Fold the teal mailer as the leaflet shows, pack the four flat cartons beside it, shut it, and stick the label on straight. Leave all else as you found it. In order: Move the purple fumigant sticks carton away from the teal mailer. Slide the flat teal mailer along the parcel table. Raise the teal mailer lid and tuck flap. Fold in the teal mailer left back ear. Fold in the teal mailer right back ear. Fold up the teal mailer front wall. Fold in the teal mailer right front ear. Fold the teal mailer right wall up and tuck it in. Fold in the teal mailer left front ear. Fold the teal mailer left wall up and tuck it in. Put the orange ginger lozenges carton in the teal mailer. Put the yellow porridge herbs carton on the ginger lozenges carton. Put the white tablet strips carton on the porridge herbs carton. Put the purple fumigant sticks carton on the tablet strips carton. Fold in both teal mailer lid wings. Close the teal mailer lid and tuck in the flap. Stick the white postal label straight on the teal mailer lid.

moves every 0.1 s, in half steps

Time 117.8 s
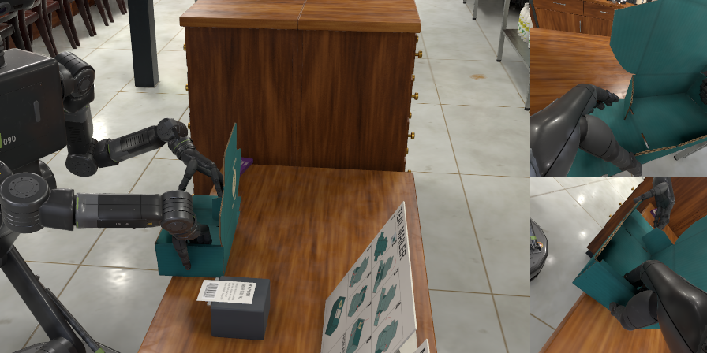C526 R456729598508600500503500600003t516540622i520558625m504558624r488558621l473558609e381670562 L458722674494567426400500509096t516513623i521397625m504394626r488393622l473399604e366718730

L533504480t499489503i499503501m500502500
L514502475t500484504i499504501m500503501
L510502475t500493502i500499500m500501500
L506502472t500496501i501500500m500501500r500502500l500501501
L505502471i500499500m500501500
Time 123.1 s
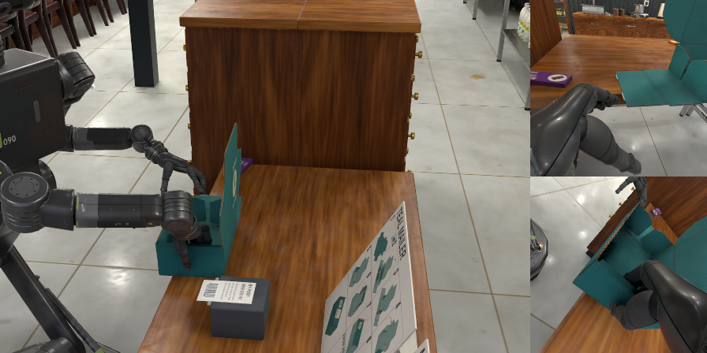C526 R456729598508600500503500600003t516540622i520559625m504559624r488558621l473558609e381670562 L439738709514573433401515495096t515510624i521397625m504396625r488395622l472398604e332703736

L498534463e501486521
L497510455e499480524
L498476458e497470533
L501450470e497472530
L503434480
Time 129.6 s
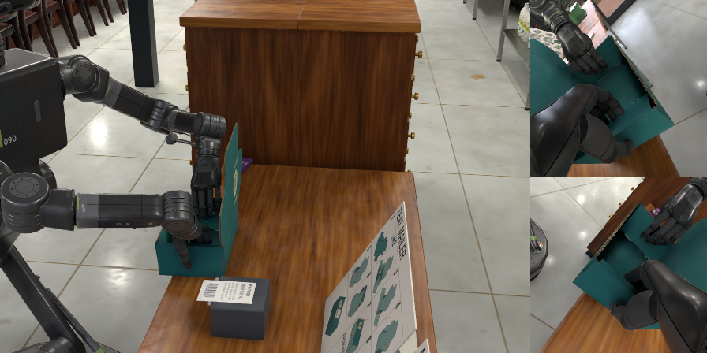C526 R456729598508600500503500600003t516540622i520559625m504558624r488558621l473558609e381670562 L460723654505600496510504599040t515482624i522427626m504427625r488431622l473429609e422691742

L503504500503502500500i499506499r500503500
L503506500t500493499i499506499m500502500r500502499l500502500
Lt500492499i500506499m500502500r500502499l500502500
L501504498t500491499i500507499m500503500r500502499
L501504498t500490499i500507499m500503500
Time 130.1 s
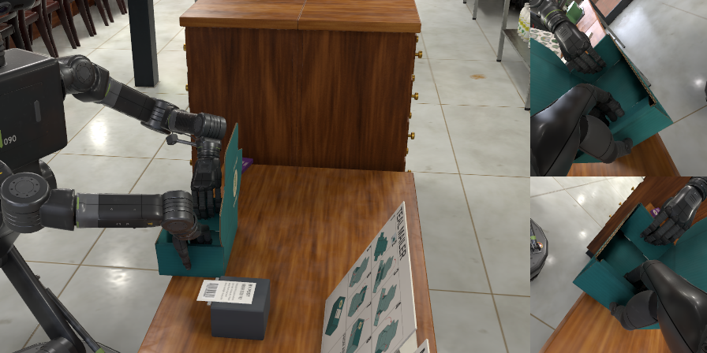C526 R456729598508600500503500600003t516540622i520559625m504558624r488558621l473558609e381670562 L460724654505600497511502599034t515480624i521430625m504430625r488433621l473432609e422691742

L501506498t501489499i500507499m500503500l500501500
L501506498t501487498i500508499m500503500l500502500
Lt501486497i500508498m500504499r500501500l500503500
L502504497t501485497i500509498m500504499
L501506496t501484497i499509498m500504499l500502500
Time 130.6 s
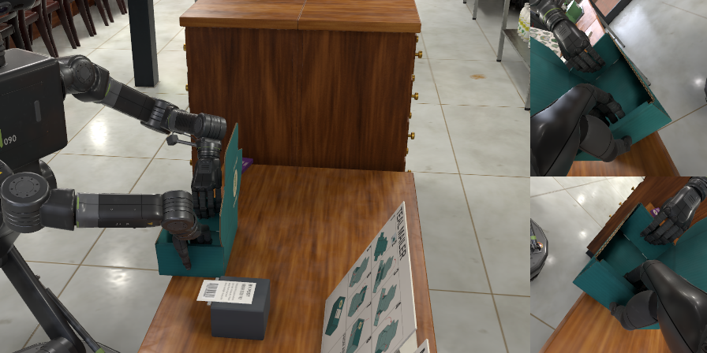C526 R456729598508600500503500600003t516540622i520559625m504558624r488558621l473558609e381670562 L460724655505600497510502599026t516476623i521435625m504434624r488435621l473435609e422690742

L501506496500502500500t501484496r500501500
Lt501482496i499508498m500503499l500501500
L501506496t501481496i500509498m500503500r500501500l500502500
L500506497496500499500t501481495m500503499r500502500
L501508498493500499500t501480495i500509498
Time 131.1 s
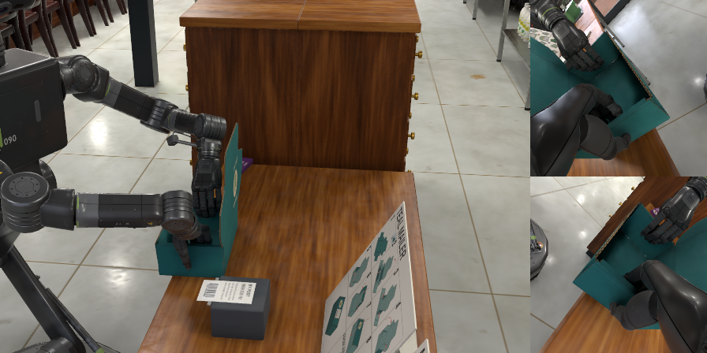C526 R456729598508600500503500600003t516540622i520559625m504558624r488558621l473558609e381670562 L460725656506600497511502599018t516472623i521439625m504438624r488436621l473437609e422690743

L501508498490502500500t501479494i500510497m500504499l500501500
L500508500490502500500t502479494i499511497r500502500l500502500
L500508500490500500500t502479493i499512496m500505499
L500508500492500501500t502478493i499514496r500502499
L502508501490502503500i500515495m500506498r500502499
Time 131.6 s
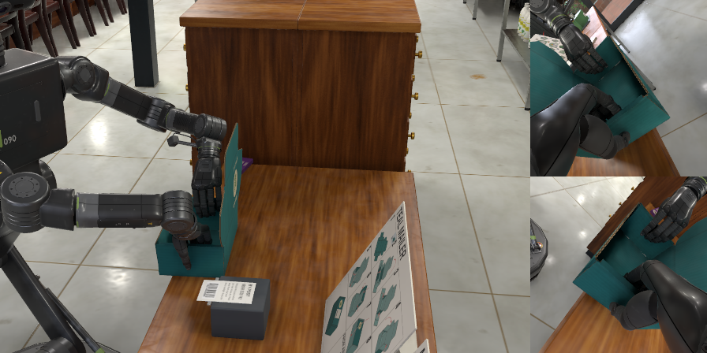C526 R456729598508600500503500600003t516540622i520559625m504559624r488558621l473558609e381670562 L460725657506599490512510599016t515469623i521438625m504438624r488438621l473439609e419690746

L502508501490502503500t502478492i500516494r500503499
L502508501490500503500t502477492m501507497r500502500
L500508500490500503500
L500506500490500503500t502476491i499517493m501508497r500503499
L500506500490502503500
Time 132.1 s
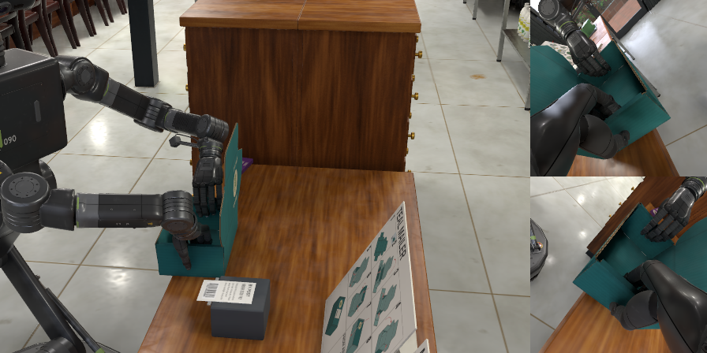C526 R456729598508600500503500600003t516540622i520559625m504558624r488558621l473558609e381670562 L460725657505598482512517598015t516468623i522438625m505438625r487438621l473439609e416691748

L500506500492502501500t502475490i498519492m500509496
L500506500
hold
Lt503475490i500521491m500510495r501505499l500501500
hold
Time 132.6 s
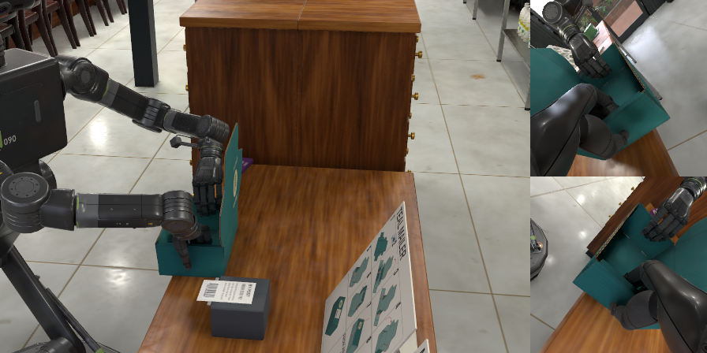C526 R456729598508600500503500600003t516540622i520559625m504559624r488558621l473558609e381670562 L460725658505598479513520597014t515467622i520438625m504438625r487438621l473439609e415691748

hold
hold
Lm501510495r500505498l500502500
L501504498497500500500
L501504498496500502500
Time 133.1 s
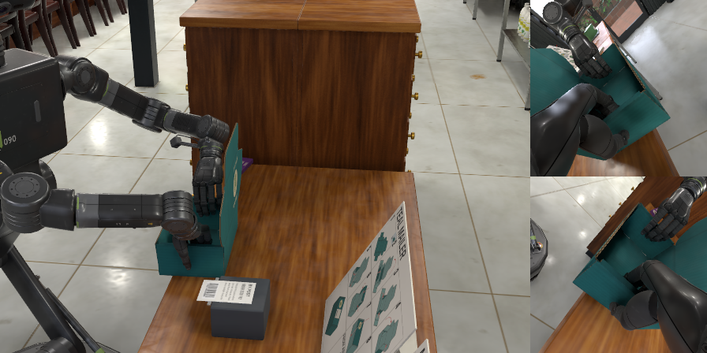C526 R456729598508600500503500600003t516540622i520559625m504559624r488558621l473558609e381670562 L460725658505598479513521597013t515467622i520438625m504438624r487439621l472440609e415691748

L501502498493500502500
L501500498t502477491i500519492l500500499
L501500498493498502500
L501498498493500502500
L501496498493500502500t502476491i498518493m500509497l500502500
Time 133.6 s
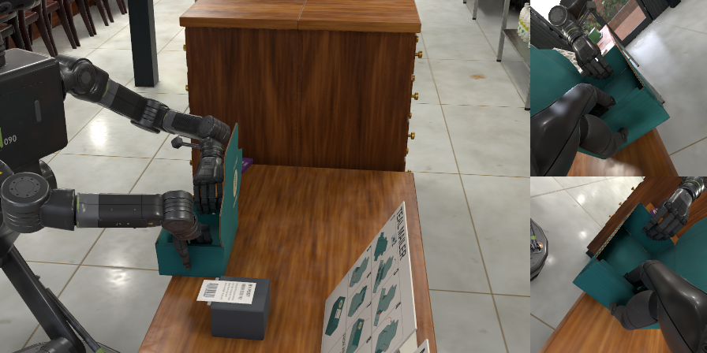C526 R456729598508600500503500600003t516540622i520559625m504558624r488558621l473558609e381670562 L460725658504597475513524596004t516463621i522445623m504443622r488442620l472440609e413692749

L500494497494500501500t502477491m500505499l500501500
L500496497494500501500
L501496496t503476490i499517493m501507498l501502500
hold
hold
hold
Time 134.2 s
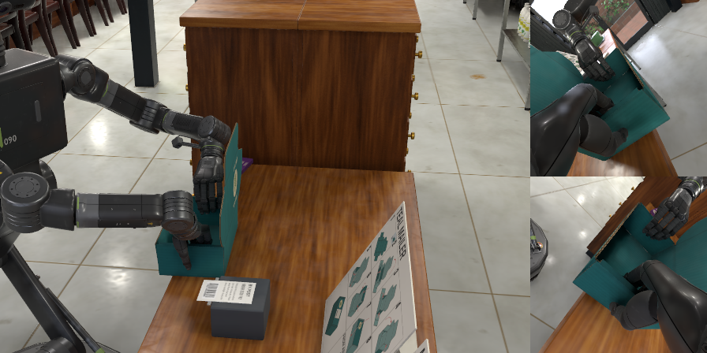C526 R456729598508600500503500600003t516540622i520559625m504558624r488558621l473558609e380670562 L460725658503596472513527595004t515464622i519445624m505444623r488443620l472441609e412693749

L502500494508498499500
L503502492518498499500t504475490m500508497l501502499
L502504491524498498500
L502506491526498500500
L503510492524498498500
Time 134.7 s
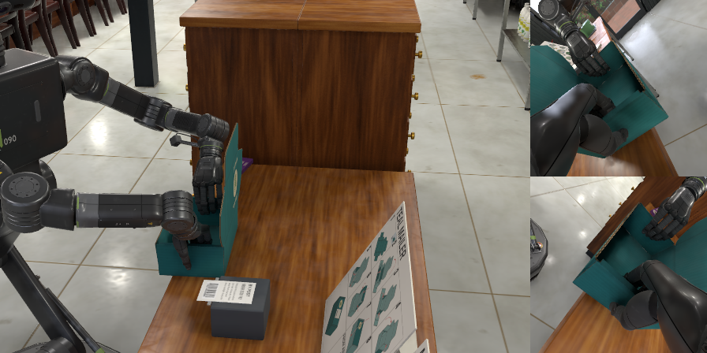C526 R456729598508600500503500600003t516540622i520559625m504559624r488558621l473558609e381670562 L460725658504599485512515598004t514464623i518445624m504445624r488443620l473442609e417690748

L503514492523498500500i501517492m500508495l499500500
L502518494520498500500
L504520495517498501500
L504524495514500501500
L504526495514500501500t505470486i503515494m501505499l501501500
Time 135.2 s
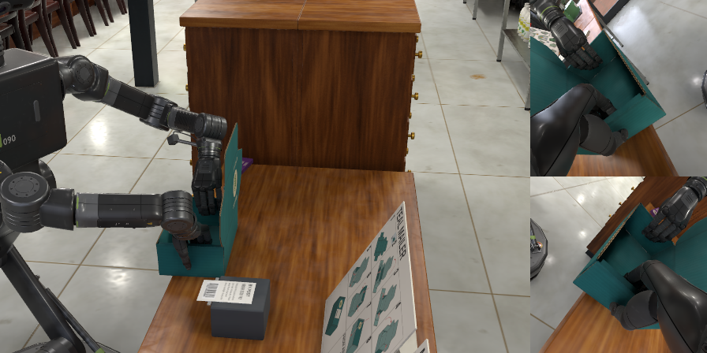C526 R456729598509600500503500600003t516540622i520559625m504559624r488558621l473558609e381670562 L460725658505600498511501599003t514464623i517446624m504446622r488443620l472443608e422689744

L502530497514498501500
L502534497514498501500
L502536497514500501500
L501534496513500503500
L500532497510500503500
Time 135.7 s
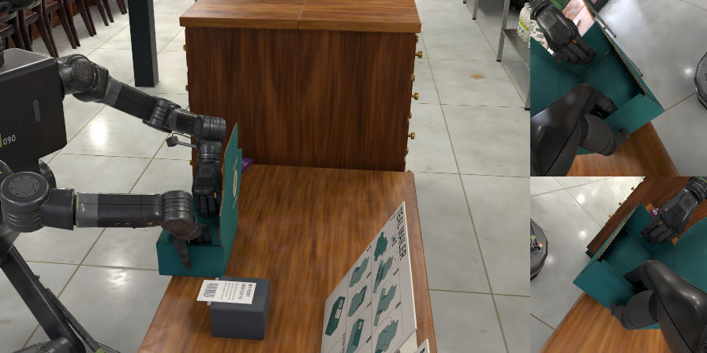C526 R456729598509600500504500600003t516540622i520559625m504559624r488558621l473558609e381670562 L460727658506599509511491599003t515464623i519446624m504445623r488443620l473444608e424689741

hold
hold
R498514499 L500518500494500501500
R498506499t502521490i500487495m500496498r500498500 L500512500487500500500
R498500499t501507497i500495498m500499499r500499500 L500506500483502499500
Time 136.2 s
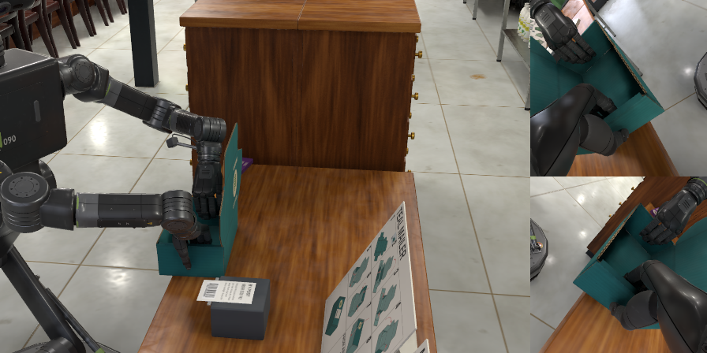C526 R456728598508600500504500600003t516540622i521559625m504559624r488558621l473558609e381670562 L461728658506600507511493599003t515464623i519446624m504445623r488443620l473444608e423689742

R498494499t500499500i500501500m500501500r500501500l500501500 L500500500484502498500
R498494499t500499500m500501500l500502500 L501500498488500499500
R498492499t500499500i500502500m500502500r500502500l500503500
Rt500499500i500502500m500503500r500503500l500503500 Lt504472486i501517492m500507496
R497494500t500494500i500506500m500506500r500507500l500507500
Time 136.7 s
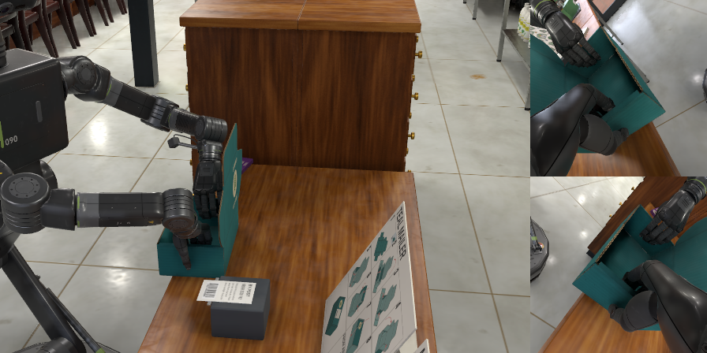C526 R456727598508600499503500600010t516536623i521561625m504561624r488560621l473561609e380669561 L461727658506600499511500599003t516463623i520445625m504444624r488443620l473444609e421689745

R497496500t500488501i500507500m500508501r500509500l500510500
R496490499t499492501i500503500m500503501r500504500l500506500
R490472500500502500500t499491501i500506500m500506501r500507501l500508500
R484452501501504498500t500496501i500503501m500503501r500503500l500504500
R482438504501506498500t500493500i500507500m500507500r500507500l500507500 Lt501472486i495518491
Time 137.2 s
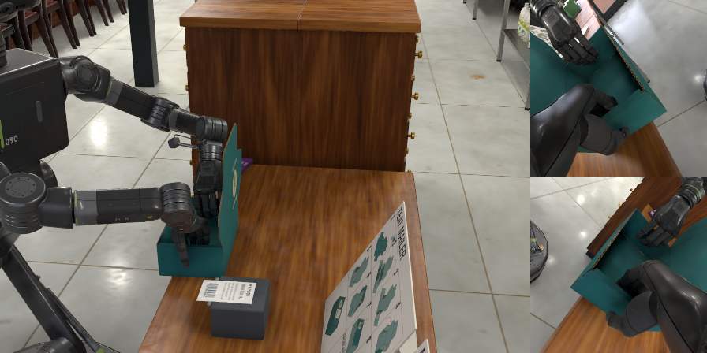C526 R455723598508600499504500600030t515524624i521569625m504570625r488570622l473572609e379668558 L461727657507600499511500599003t517463623i524445625m504444624r488443620l473444609e421689745

R483434502501506498500t500497500i500502500m500502500r500502500l500502500e483470464 L499502502
R483434502500506500500t500494500i500506500m500506500r500506500l500506500 L517502511500502500500
R482440501500508500500t500498500i500502500m500502500r500502500l500502500 L543500523
R478458496500520500500t500495500i500505500m500505500r500505500l500505500 L562500531500504500500i491517491l501501500
R474476488501532498500t500498500i500502500m500502500r500502500l500502500 L567500532
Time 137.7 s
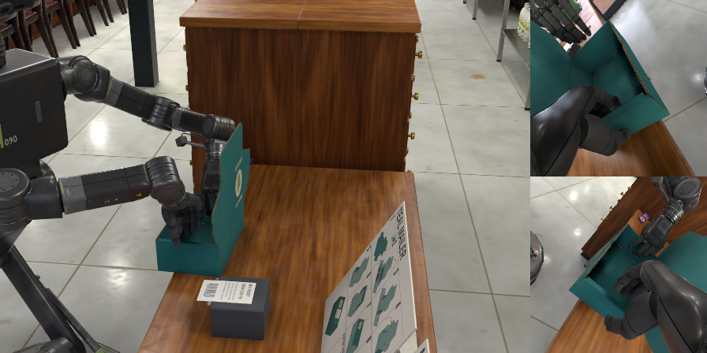C526 R451709598509600499512500599041t515519624i521575625m504575625r488576621l473578609e375662550 L467727661507600499512501599004t518464623i527447624m504444624r488442620l473442609e423688744

R469490478503540500500t500496500i500504500m500504500r500504500l500504500 L565500530
R467494477503542500500m500502500 L562500531501502498500i499518492
R467494477503544500500t500496500i500503500m500503500r500503500l500503500 L564500532501502498500t505472487i501517493m501508497l499500500
R468494480503544500500e450488456 L564500532501504498500t504479492i501513495m501506497
R468492480504542501500t500497500i500503500m500503500r500503500l500502500 L564500532t501493498i501505498m500502499l500501500
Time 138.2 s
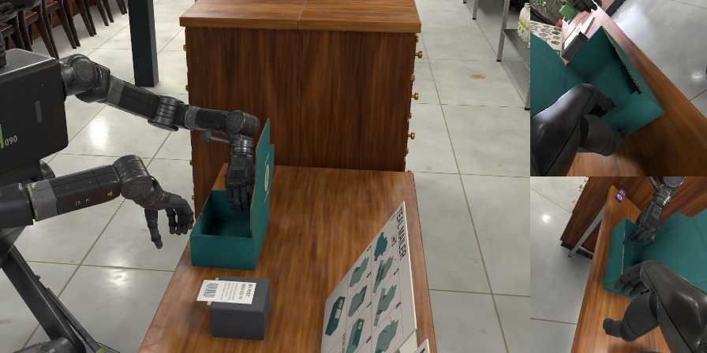C526 R444708594508600497545498589051t515514624i521580625m504580625r488580621l473582609e362661538 L483727668506600499514500599004t514463622i519444625m504444624r488443620l473443609e427687740

R470492479504542501500l500502500 L558500530t500501500i499500500m499500500r500499500l501500500
R469494478503542500500t500498500i500503500m500502500r500503500l500503500 L538498519t500501500i499499500m499499500r500498500l501498500
R469494478503542500500t500498500m500502500 Lt500502500i499498500m500498500r500497500l500497500
R468492480503542500500t500497500i500502500m500502500r500502500l500502500 L502496501t500502500m500497500r500497500l500497500
R468490480503544500500i500502500m500502500r500502500 L497494500t500506500i500493500m500493500r500494501l500492500
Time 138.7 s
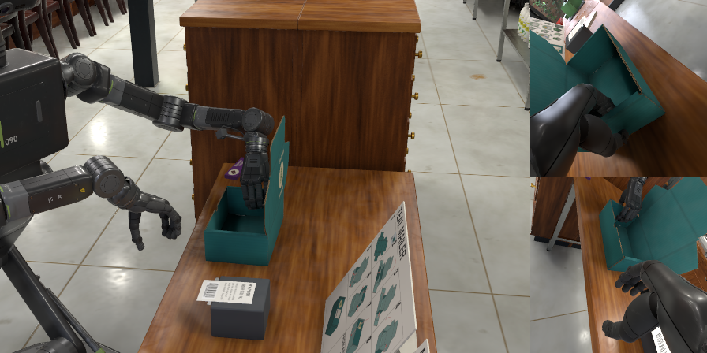C526 R437706589508600497572496569057t515511624i521583625m504583625r488583621l473586609e352659530 L491727672507600499515500599009t514466623i518442625m504441624r488440620l473440609e431686736

R468490480503544500500t500498500i500502500m500502500r500502500 L497492500500500500500t500510501i501488500m500490501r500491501l500491500
R469492478503544500500t500498500i500502500m500502500r500502500l500502500 L497490500t501504501i502494500m500496501r500497501l499494500
R469494478503542500500t500498500i500502500m500502500r500502500l500500501e467496484 L493476499501496498500t501506501i502493500m500494501r500494501l499492500
R469494478503542500500t500498500i500502500m500502500r500502500l500502500e470496487 L490458500504492495500i502497500l499495500
R468492480503542500500t500498500i500502500m500502500r500502500l500500501e471498488 L486442502505490491500t500507500i501493500m500492500r500492500l500492500
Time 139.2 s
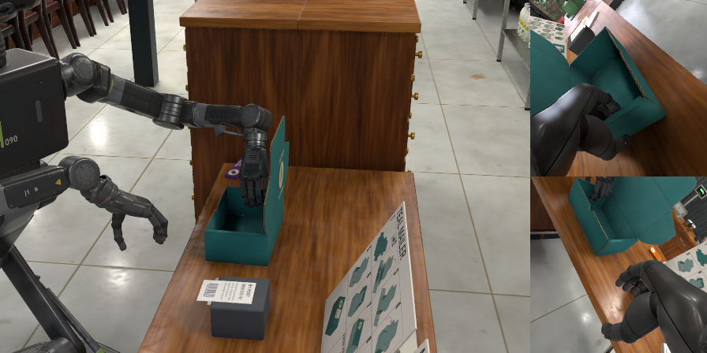C526 R431705584507600497591495540063t515508624i521586625m504586625r487586621l473588609e343657526 L491723672508600500513499599028t515475624i520431625m503432625r487431621l473429609e430685738

R466492479503544500500t500498500i500502500m500502500r500502500l500503499e475502490 L483438502505490491500t500502500i501498500m501497500r500497500l500498500
R468492480503542500500t500498500i500502500m500502500r500502500 L483438502505490491500t500506500i500494500m501494500r500494500l500494500
R469494478503542500500t500498500i500502500m500502500r500502500 L486442502505488494500t500505500m500495500r500495500l500495500
R469494478503542500500t500497500i500502500m500502500r500502500l500501500 L490460500504492495500
R469494478503544500500i500502500m500502500r500502500 L496480499i500498500
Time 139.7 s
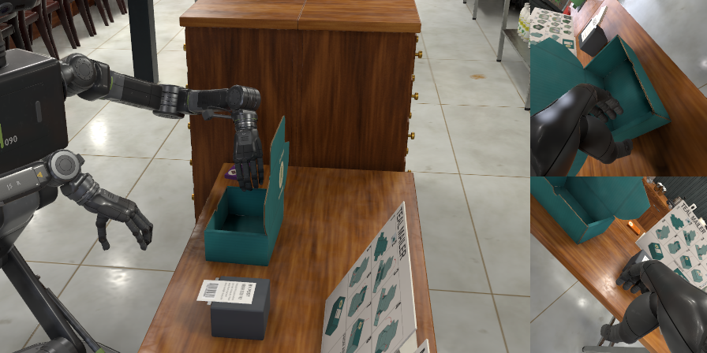C526 R424703580507600497599494510068t515506624i521588625m504588625r487589621l473590608e338659524 L488711673514599504505495600042t515482624i521425625m504424625r487424621l473422609e430679744

R469492478502542501500t500497500i500502500m500502500r500502500l500501500
R470492479502542501500i500502500m500502500r500502500l500502499
R470492479502542501500t500498500i500502500m500502500r500502500l500503499
R468494480503544500500i500502500m500502500r500502500
R468494480503542500500t501498500i500502500m500503500r500502500l499504499e500498500
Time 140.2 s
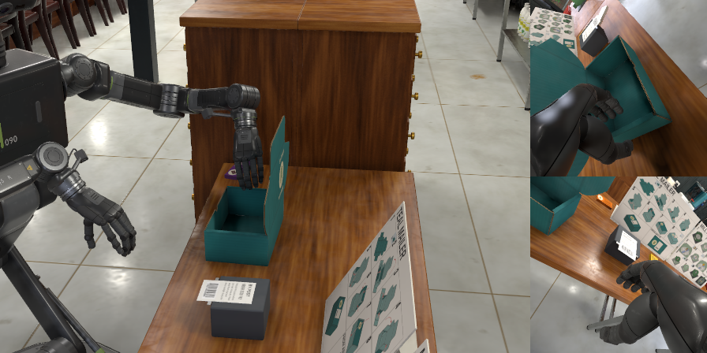C526 R416702574505600497596494472074t514502624i521592626m504591625r487592621l473593608e336660524 L488710673514599505504495600045t514483624i521423625m504423625r487422621l473421609e430679744

R470494479503540500500m500502500r500502500
R479494484502526501500
Rt500499500
hold
hold
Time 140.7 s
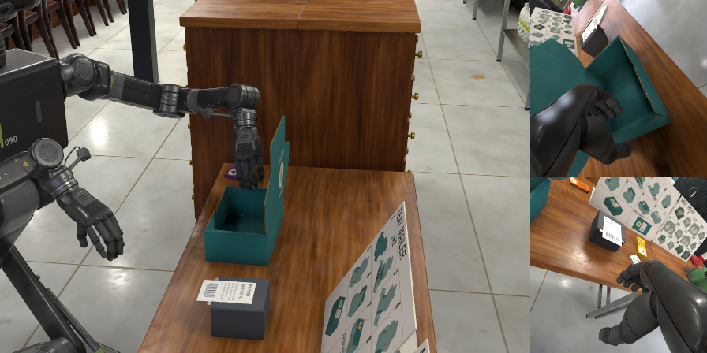C526 R413701572505600497589495455078t515500624i521593626m504593625r487594621l472593608e336660524 L488710673514599505504495600045t514483624i521423625m504423625r487422621l473421609e430679744

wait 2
R496498499 L496496499
R494498501 L494496501
hold
R494498501
hold
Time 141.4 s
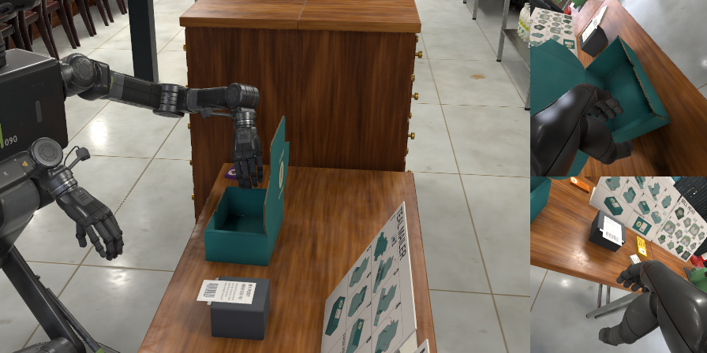C526 R412701572505600497589495455078t515500624i521593626m504593625r487594621l472593608e336660524 L488710673514599505504495600045t514483624i521423625m504423625r487422621l473421609e430679744

hold
R498498499 L495496504500498500500t501501500i500499500
L483490515499484502500t501502500i500498500m500499500r500499500l500498500
L469484529497470500500t500503500i500497500m500497500r500497500l500497500
L461480538497462500500
